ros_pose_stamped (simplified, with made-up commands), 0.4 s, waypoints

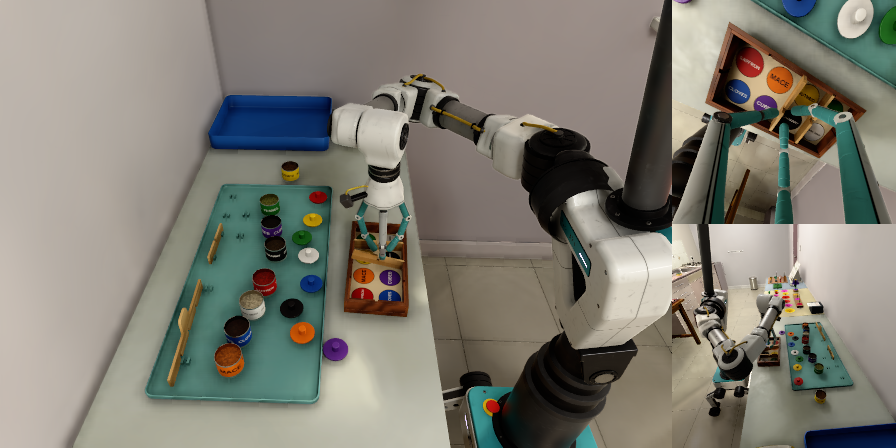R 399 -194 65, -6 0 -100, -6 -100 0, 21, tips 0 -16 199, 17 9 200, -14 8 199. Base. Camera 482 488 753, 2 -74 -67, -100 -3 0
pose: {position: {x: 0.3992, y: -0.1940, z: 0.0653}, orientation: {x: -0.999, y: 0.030, z: 0.030, w: 0.000}}
gripper: {position: 0.0214}
thumb: {thumb_x: 0.0000, thumb_y: -0.0158, thumb_z: 0.1994}
index: {index_x: 0.0173, index_y: 0.0095, index_z: 0.2004}
middle: {middle_x: -0.0137, middle_y: 0.0081, middle_z: 0.1990}
base: {forward: 0.0000, left: 0.0000, turn_left: 0.000}

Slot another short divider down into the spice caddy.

pose: {position: {x: 0.3763, y: -0.1922, z: 0.0452}, orientation: {x: -0.999, y: 0.031, z: 0.043, w: 0.000}}
gripper: {position: 0.0193}
thumb: {thumb_x: 0.0000, thumb_y: -0.0156, thumb_z: 0.1993}
index: {index_x: 0.0145, index_y: 0.0085, index_z: 0.1997}
middle: {middle_x: -0.0137, middle_y: 0.0083, middle_z: 0.1990}
base: {forward: -0.0002, left: 0.0000, turn_left: 0.000}
